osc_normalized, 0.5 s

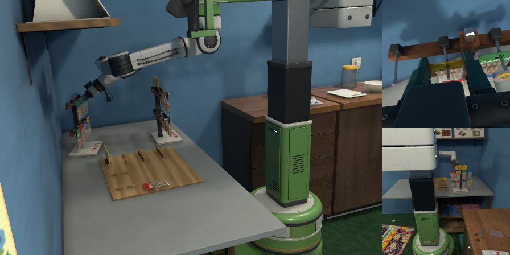R 881 -367 1068, 79 -21 -57, -26 -97 0, 52. Base. Camera 899 1550 1459, -29 -91 -29, -95 31 -6

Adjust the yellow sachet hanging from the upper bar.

[0.002, 0.000, 0.003, 0.000, 0.000, 0.000, -0.36, 0.000, 0.000, 0.000]
